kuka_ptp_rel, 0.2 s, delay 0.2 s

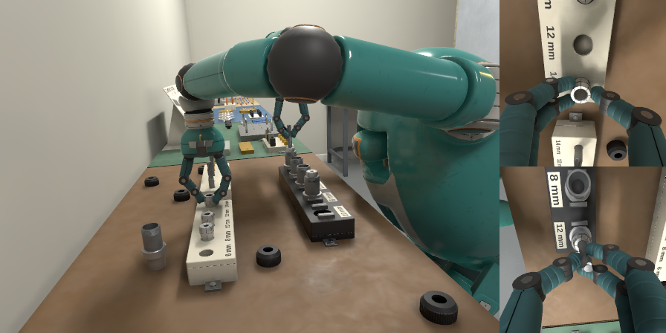R joints 131 78 -71 141 -63 86 -88, 315 -139 1002, 7 5 -100, 100 1 7, 0, tips 0 -9 145, 12 12 147, -12 0 143. L joints 123 51 -85 89 -76 86 63, 538 81 924, 0 1 -100, 100 -1 0, 16, tips 0 17 145, 12 -16 147, -12 -16 146. Torso joints 394. Base. Camera 487 778 1175, -6 -96 -27, -99 8 -7

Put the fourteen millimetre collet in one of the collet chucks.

R: PTP_REL {A1 0.20, A2 0.08, A3 -1.14, A4 0.42, A5 -0.70, A6 -0.79, A7 0.04}
L: PTP_REL {A1 0.03, A2 -0.02, A3 0.01, A4 -0.06, A5 0.01, A6 0.03, A7 -0.02}
L: GRIP(0.8)
